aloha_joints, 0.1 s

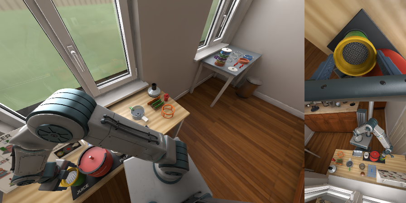R joints -61 40 16 102 -16 40 21, 215 498 119, 0 1 -100, 91 -42 0, 82. Torso joints 486. Base. Camera -4 120 774, 61 -26 -75, -39 -92 0
[-1.061, 0.698, 0.282, 1.773, -0.281, 0.705, 0.359, 0.74, 0.486, 0.000, 0.000, 0.000]

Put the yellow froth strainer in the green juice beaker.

[-1.062, 0.702, 0.280, 1.773, -0.283, 0.698, 0.361, 0.70, 0.486, 0.000, 0.000, 0.000]
